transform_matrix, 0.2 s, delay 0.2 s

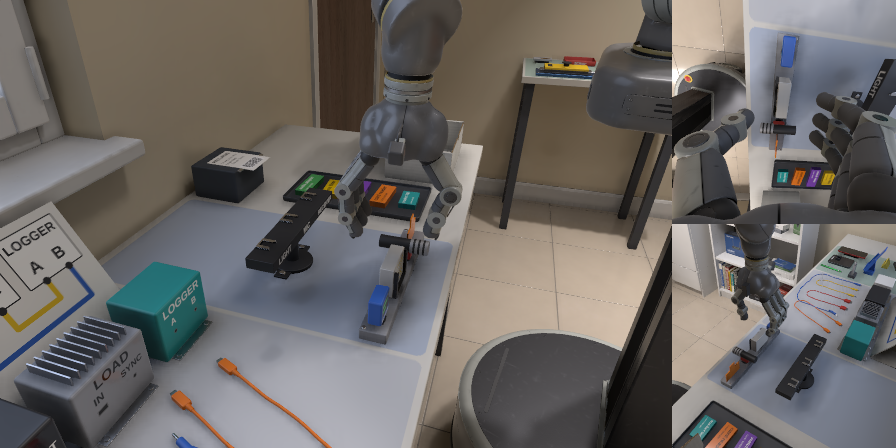R 365 400 138, 3 0 -100, 97 24 3, 80, tips 0 -53 176, 30 50 178, 0 50 178, -30 50 178. Base. Camera 144 963 477, 43 -75 -50, -87 -49 -1
matrix: -0.237 0.971 0.033 0.365 0.971 0.237 0.002 0.400 -0.006 0.033 -0.999 0.138; gripper: 0.080; thumb: 0.000 -0.053 0.176; index: 0.030 0.050 0.178; middle: 0.000 0.050 0.178; ring: -0.030 0.050 0.178
base: 0.000 0.000 0.000

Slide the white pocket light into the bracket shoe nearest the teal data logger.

matrix: -0.177 0.983 0.039 0.362 0.984 0.177 0.006 0.403 -0.001 0.039 -0.999 0.122
